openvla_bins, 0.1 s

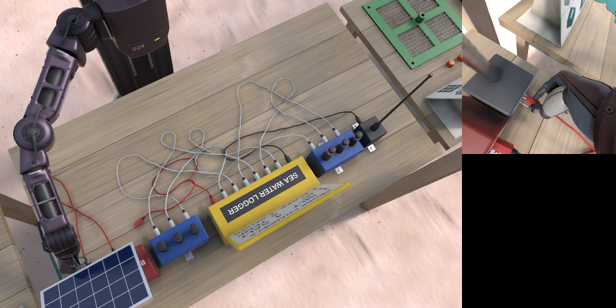R -418 324 1119, 43 31 85, -81 55 21, 3, tips 13 28 104, 15 49 106, 6 38 52, -9 36 47, -18 35 42. Base. Camera 1231, 6 -31 -95

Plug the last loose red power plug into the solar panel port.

130 130 128 128 128 128 0 129 131 126 129 125 125 128 128 128 128 128 128 128 128 128 128 128 128
